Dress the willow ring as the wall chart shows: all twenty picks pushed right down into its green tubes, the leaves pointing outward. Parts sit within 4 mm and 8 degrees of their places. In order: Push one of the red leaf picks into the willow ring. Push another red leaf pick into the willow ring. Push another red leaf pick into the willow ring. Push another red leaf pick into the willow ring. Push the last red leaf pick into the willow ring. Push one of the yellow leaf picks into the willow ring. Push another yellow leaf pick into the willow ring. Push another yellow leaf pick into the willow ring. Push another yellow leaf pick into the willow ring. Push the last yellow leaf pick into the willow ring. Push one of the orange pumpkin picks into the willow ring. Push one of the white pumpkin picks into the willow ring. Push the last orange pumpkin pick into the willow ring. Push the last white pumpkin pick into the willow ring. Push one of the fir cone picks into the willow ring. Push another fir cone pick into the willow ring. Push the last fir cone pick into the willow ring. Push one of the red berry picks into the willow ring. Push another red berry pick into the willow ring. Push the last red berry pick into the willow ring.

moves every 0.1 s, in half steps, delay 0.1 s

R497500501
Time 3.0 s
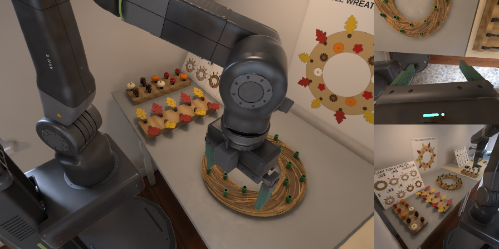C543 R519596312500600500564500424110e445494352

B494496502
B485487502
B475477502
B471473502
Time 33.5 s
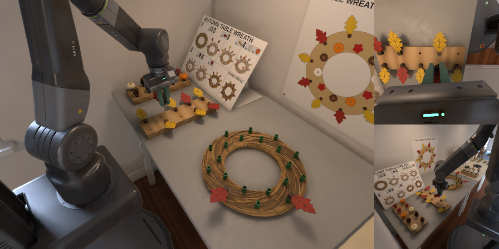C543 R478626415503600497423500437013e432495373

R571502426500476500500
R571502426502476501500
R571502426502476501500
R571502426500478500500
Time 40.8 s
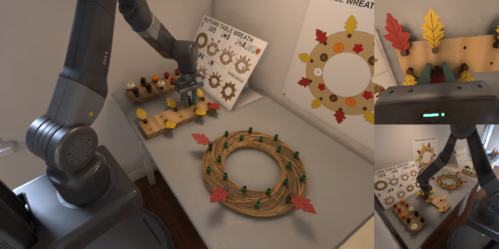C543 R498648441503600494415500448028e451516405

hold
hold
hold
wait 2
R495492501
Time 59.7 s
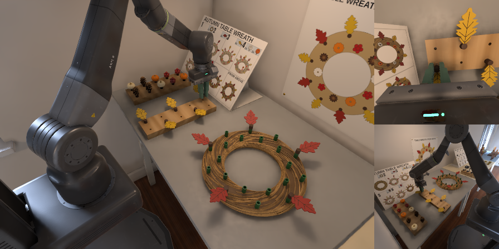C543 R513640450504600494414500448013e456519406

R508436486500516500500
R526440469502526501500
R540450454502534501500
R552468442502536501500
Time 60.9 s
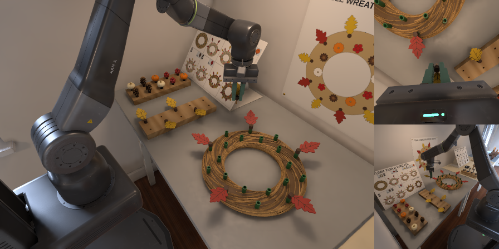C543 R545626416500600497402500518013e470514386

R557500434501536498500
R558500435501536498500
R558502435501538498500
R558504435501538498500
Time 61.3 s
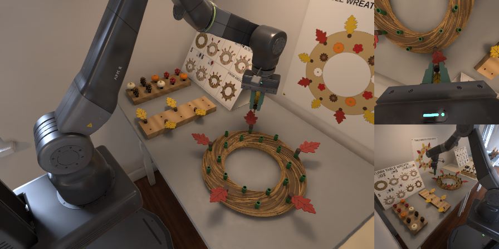C543 R558626402500600498410500544013e478517380

R557508437501536498500
R552522442501534498500
R542534451501530498500
R524538468499520497500
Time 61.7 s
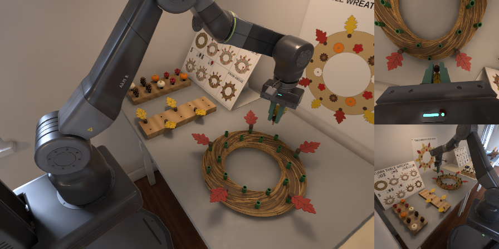C543 R570630390500600499425500566013e487522375

R508530486499510497500
R499516497
R497506501500500500500
hold
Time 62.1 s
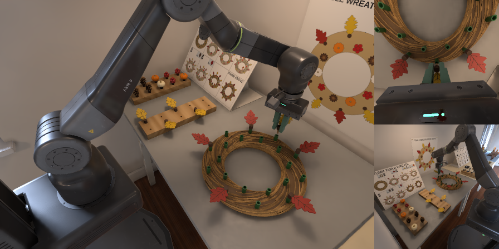C543 R572634388500600499427501569013e489524375

hold
hold
R497504501
R497508501
R497512501
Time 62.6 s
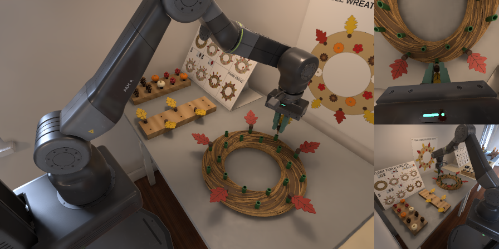C543 R572635388500600499427501569013e490525375

R495510501
R495510501
R497510501
R497510501
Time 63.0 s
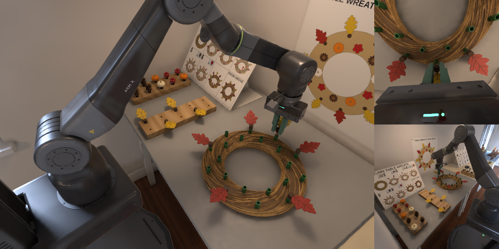C543 R572637388500600499427501569013e491526375

R497510501
R496510500
R496510500
R497510501
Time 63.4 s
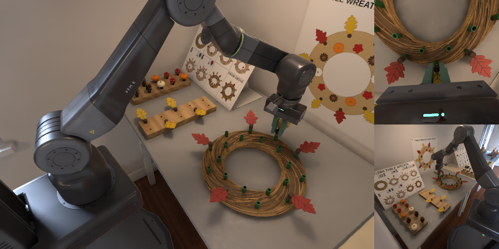C543 R572640388500600499427501569013e491526375

R497510501
R497510501
R496510500500500500515
hold
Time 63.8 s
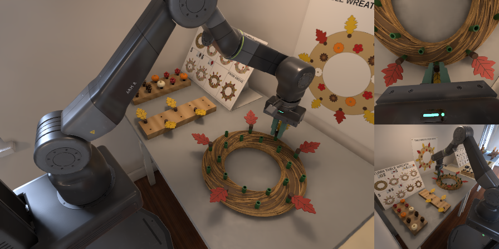C543 R572642388500600499427501569013e492528376

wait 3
R497500501
hold
hold
R497482501
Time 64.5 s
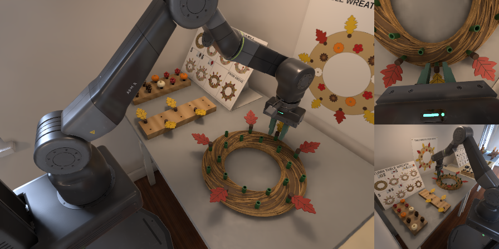C543 R572642388500600499427500569028e492528376

R493464500
R475452506501492498500
R452454513501484498500
R428464522501474498500
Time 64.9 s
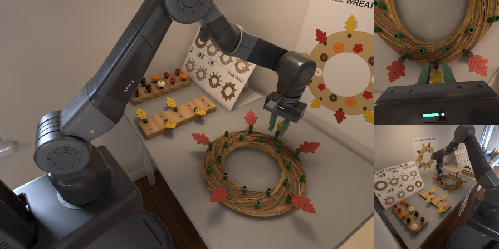C543 R569634389501600500425501566028e486521375

R411480527500468500500
R402492529500464500500
R401498528503462499500
R401500528503464499500
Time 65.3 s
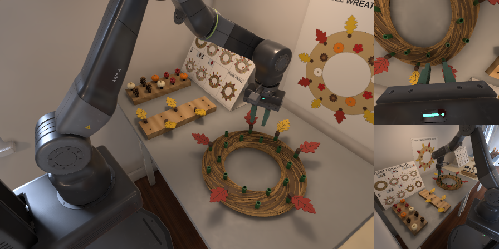C543 R550630394501600500411501546028e473511375

R401500528503464499500
R402500529502464501500
R402500529502464501500
R401502528502464501500
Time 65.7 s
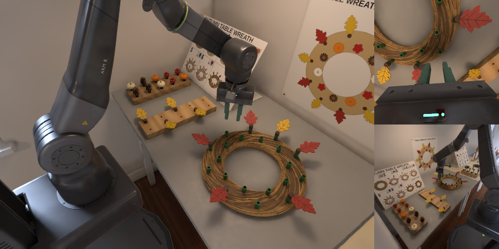C543 R530630400501600502402501520028e460505376

R399502527502464501500
R401500528503464499500
R401500531503462499500
R400500530502462501500
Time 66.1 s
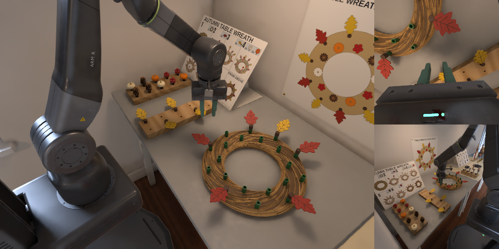C543 R506630407501600505401501489028e448500376

R401502528502464501500
R401502528502464501500
R401506528501464503500
R408518528501466503500
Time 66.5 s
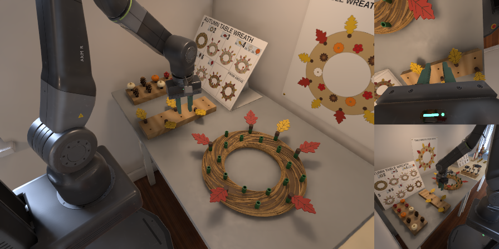C543 R488630412499600505406501465028e438497376

R420528524503470502500
R446532516502480501500
R473530507
R491520504
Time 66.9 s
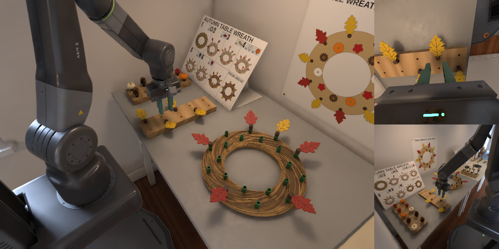C543 R474636416498600506415501448028e436498380

hold
R496502500500500500500
hold
hold
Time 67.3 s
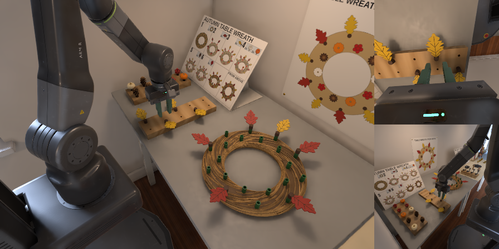C543 R474638416497600506415500448028e436499381

hold
R496502502
R498502503
hold
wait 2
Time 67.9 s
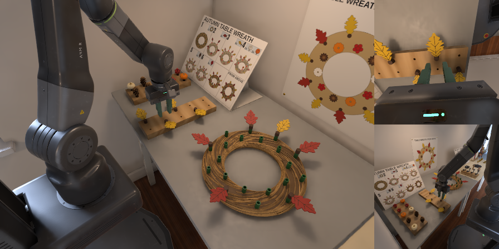C543 R474638416497600506414500448028e436499381

R495518501
R495534501
R495542501500500500500
R495540501
R496530502
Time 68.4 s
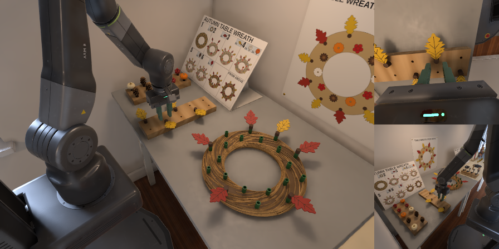C543 R473645416497600506414500448028e440502389

R496518502
R496508502
hold
hold
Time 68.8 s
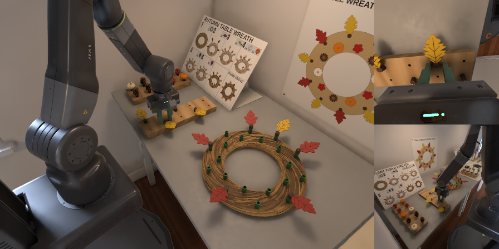C543 R473648417497600506414500448028e441504391

R496502500500500500482
hold
hold
hold
hold
